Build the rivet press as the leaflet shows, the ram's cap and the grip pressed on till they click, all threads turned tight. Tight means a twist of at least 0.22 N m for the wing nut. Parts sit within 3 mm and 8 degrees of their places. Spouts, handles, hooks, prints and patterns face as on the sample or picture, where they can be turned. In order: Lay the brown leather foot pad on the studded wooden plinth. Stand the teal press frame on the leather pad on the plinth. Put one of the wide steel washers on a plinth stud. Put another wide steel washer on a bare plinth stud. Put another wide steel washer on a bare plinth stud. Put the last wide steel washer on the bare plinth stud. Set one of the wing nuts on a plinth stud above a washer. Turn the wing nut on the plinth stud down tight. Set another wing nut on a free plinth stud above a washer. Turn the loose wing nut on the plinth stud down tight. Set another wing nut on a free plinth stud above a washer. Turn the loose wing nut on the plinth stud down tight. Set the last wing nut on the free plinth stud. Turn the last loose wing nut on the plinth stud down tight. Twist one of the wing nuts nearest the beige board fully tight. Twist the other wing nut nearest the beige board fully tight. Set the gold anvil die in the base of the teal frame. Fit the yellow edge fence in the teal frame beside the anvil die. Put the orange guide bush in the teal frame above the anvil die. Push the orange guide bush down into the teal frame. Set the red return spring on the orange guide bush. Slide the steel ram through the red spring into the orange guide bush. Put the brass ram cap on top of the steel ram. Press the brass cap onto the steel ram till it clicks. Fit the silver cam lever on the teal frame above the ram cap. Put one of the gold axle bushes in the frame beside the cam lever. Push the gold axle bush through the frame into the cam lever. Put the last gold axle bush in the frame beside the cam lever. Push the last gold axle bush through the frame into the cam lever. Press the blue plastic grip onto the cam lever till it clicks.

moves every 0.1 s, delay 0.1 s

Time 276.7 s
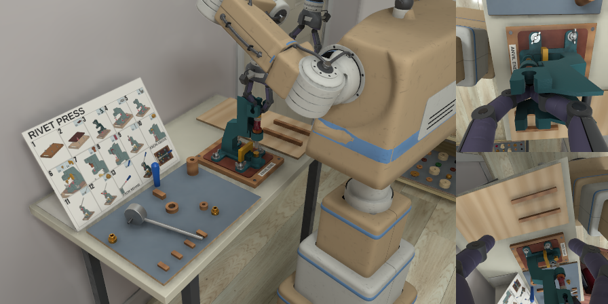C533 R560640603485598490556500417090t500447646i500553646e624561607 L522657544497600502420496559000t500504645i500493645e498566499

L501495497t500480488i500530482
Lt500479488i500531481
L500498498t500478487i500532480
Li500533479
R499500498500499500500 L500497499
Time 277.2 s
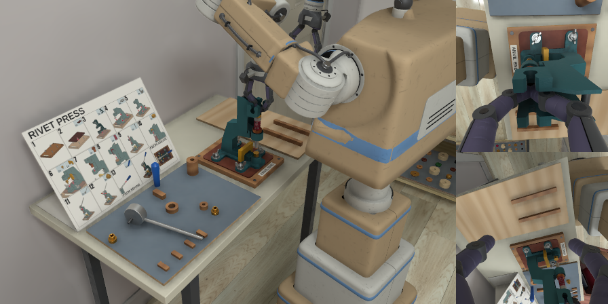C533 R561639603485598490556500417090t500447646i500553646e625561607 L522656543497600502420496559000t500504645i500494645e498565499

R497502494497495504500 L501488498t500488492i500521487
R494506490494490507500 L502478496t500511499i500496498e504485494
R491509486491484511500 L499472493500501500500t500526501i500477501
R488511484489480513500 L493472488500503500500t500526501i500474502
R488510486489482511500 L479474479500506500500
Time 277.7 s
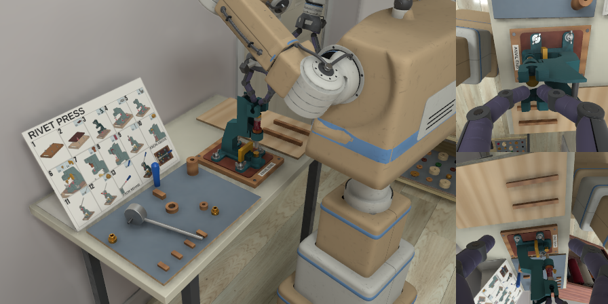C533 R557643598477595477570500428090t500447646i500553646e627565610 L522647542497600503420496560020t500520645i500484645e499559496

R491507490492487508500 L467478471500509501500i500490501
R494503493495494505500 L458488465499514502500t500501500i500497500
L457500463498518503500
R501499498500500500500 L459513465497522505500e481503473
L461523467497525506500t500499500i500501500e483507478
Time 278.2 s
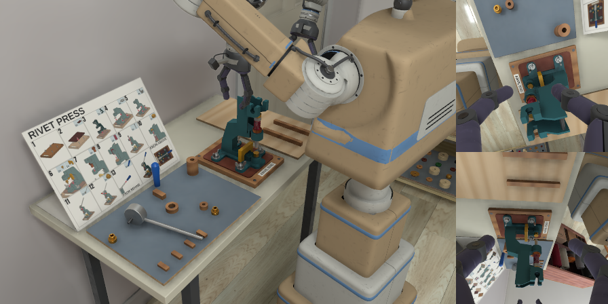C533 R553645595472589463580500440090t500447646i500553646e628572612 L505641528495600503434495575046t500532646i500469646e488554478

L462528467497526507500
L462530467498527507500
L462530467499527507500
L462530467500526508500
L462529466500525508500e481529462
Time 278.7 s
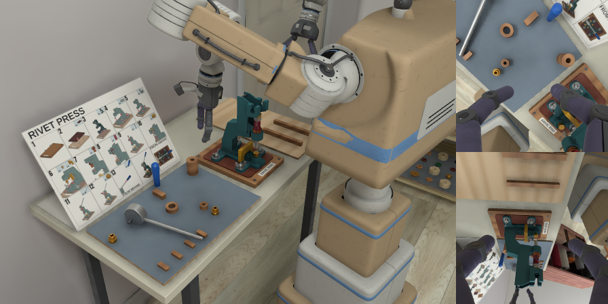C533 R554646595473589463580500440090t500447646i500553646e628572612 L481657509484599504482493598044t500531646i500470646e478561464

L463528467500523507500e483534458
L462528467499520507500e487536456
L460528466499518507500e492538454
L460527466498515507500e497537454
L460525466498512507500e502532459
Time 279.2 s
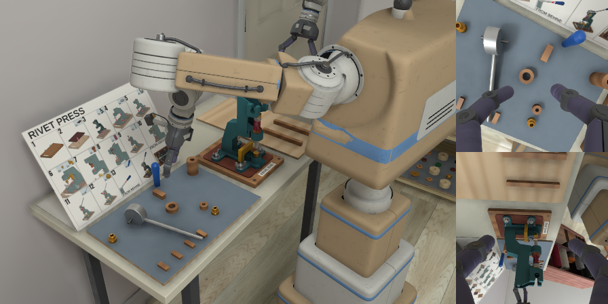C533 R554645594473589464580500440090t500447646i500553646e628572612 L460673491476596510520494598044t500531646i500470646e470578440

L462523469498510506500e504523469
L466521473498508506500e505520475
L478518482499506505500e503516485
L489516489e502512493
L496508497500501501500e500507500
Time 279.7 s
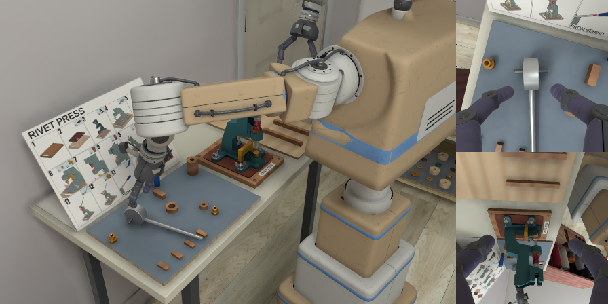C533 R553646594473589464580500440090t500447646i500553646e628572612 L444685477469594511535500594044t500531646i500470646e472591424

L500502500e498503501
Le498499503
hold
hold
hold
